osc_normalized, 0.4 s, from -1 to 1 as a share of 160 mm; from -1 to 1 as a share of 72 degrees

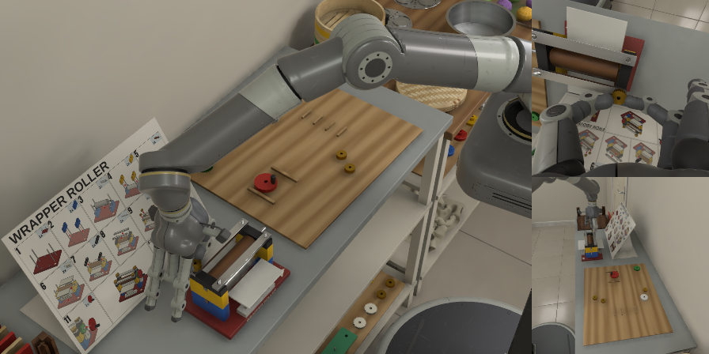R 564 475 144, -5 -10 -99, -2 99 -10, 17, tips 0 -23 158, 30 114 166, 0 17 159, -30 114 166. Base. Camera -48 1265 1397, 34 -61 -71, -88 -47 -2

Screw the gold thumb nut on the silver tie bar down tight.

[0.006, -0.001, 0.001, -0.038, -0.061, -0.624, 0.97, 0.000, 0.000, 0.000, 0.000, 0.000, 0.000, 0.000, -0.006, -0.002, 0.000, -0.012, 0.008, 0.000, 0.000, 0.000]
